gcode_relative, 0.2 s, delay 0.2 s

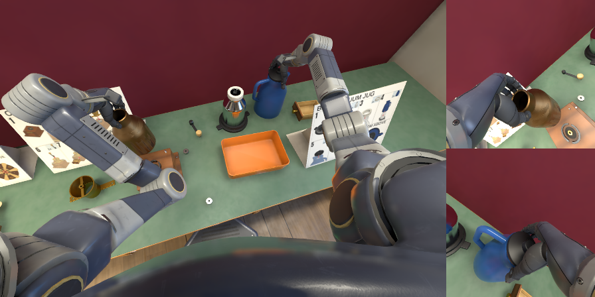R 697 -364 206, 2 0 -100, 98 18 2, 96, tips 15 -11 123, 21 104 124, 4 104 125, -13 105 121, -28 103 103. L 489 250 318, 4 0 -100, -100 3 -4, 49, tips 16 -16 124, 21 -80 125, 4 -80 126, -12 -74 122, -28 -75 109. Base. Head -10 62. Camera 98 -12 751, 46 -8 -88, -17 -99 0

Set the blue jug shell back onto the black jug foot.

T1 G91 G1 X0.0 Y0.0 Z0.0 A0.0 B0.0 C0.0 S70.5
T1 M100 (thumb) 0.0 4.0 0.0
T1 M100 (index) -0.1 -4.2 -0.3
T1 M100 (middle) 0.0 -5.8 0.0
T1 M100 (ring) 0.0 -6.2 0.1
T1 M100 (little) 1.0 -4.0 1.6
T2 G91 G1 X0.0 Y0.0 Z0.0 A0.0 B0.0 C0.0 S33.9
